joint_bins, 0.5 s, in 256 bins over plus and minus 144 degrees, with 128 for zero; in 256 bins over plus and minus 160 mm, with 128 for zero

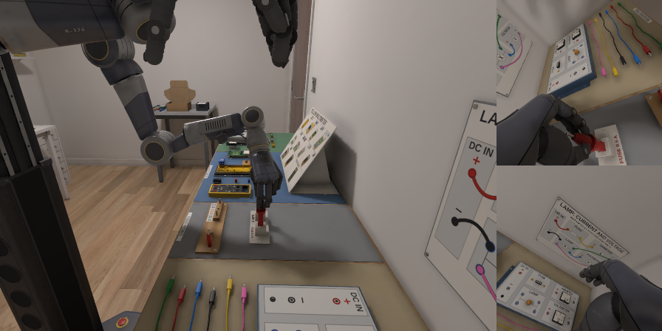R joints -39 102 59 101 -75 -101 -59, 488 -258 490, 0 0 -100, 100 0 0, 96, tips 15 -12 123, 21 106 124, 4 106 125, -13 107 122, -28 104 102. L joints 0 25 5 78 33 -89 -68, 507 123 112, 0 1 -100, -39 92 0, 9, tips 15 -33 124, 24 -56 126, 6 -58 125, -10 -43 56, -22 -42 51. Torso joints 697. Base. Camera 548 -510 482, -11 92 -38, 99 12 0

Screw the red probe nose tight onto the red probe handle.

128 128 128 128 128 128 128 255 128 128 128 128 128 128 128 128 128 128 128 128 128 128 128 130 147 117 99 132 111 86 0 128 128 128 128 128 128 128 128 128 128 128 128 128 128 128 128 128 128 128
